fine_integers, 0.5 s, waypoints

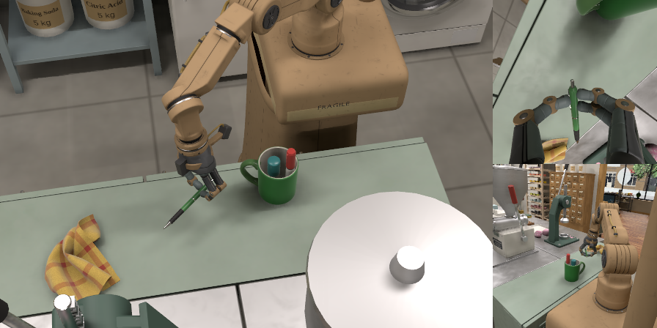R 372 -285 70, 16 9 -98, 75 64 18, 6, tips 0 -12 109, 10 8 109, -10 8 109. Camera 1200 -328 1295, -58 9 -81, 16 99 -1
37191,-28512,6961,12776,27440,2264,573,0,-1186,10870,967,838,10855,-967,816,10895

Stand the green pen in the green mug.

34812,-24050,12726,18281,23217,8514,0,0,-614,10527,967,532,10736,-967,440,10753
